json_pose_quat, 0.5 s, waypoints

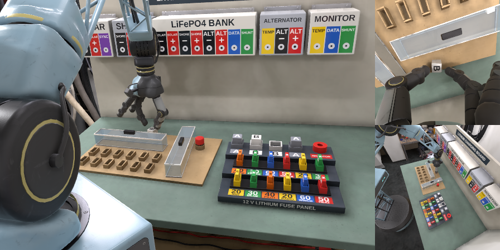R 628 470 73, -1 3 -100, -13 99 3, 35, tips 0 -30 176, 30 125 157, 0 28 178, -30 122 159. Camera -12 -388 527, 63 66 -41, 70 -71 -6
{"arm": {"position": [0.628, 0.470, 0.073], "rotation": [0.004, 0.067, -0.998, -0.014], "gripper": 0.035, "thumb": [0.000, -0.030, 0.176], "index": [0.030, 0.125, 0.157], "middle": [0.000, 0.028, 0.178], "ring": [-0.030, 0.122, 0.159]}}

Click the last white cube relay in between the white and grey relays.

{"arm": {"position": [0.632, 0.470, 0.048], "rotation": [0.003, 0.102, -0.995, -0.015], "gripper": 0.036, "thumb": [0.000, -0.030, 0.175], "index": [0.030, 0.124, 0.157], "ring": [-0.030, 0.125, 0.156]}}
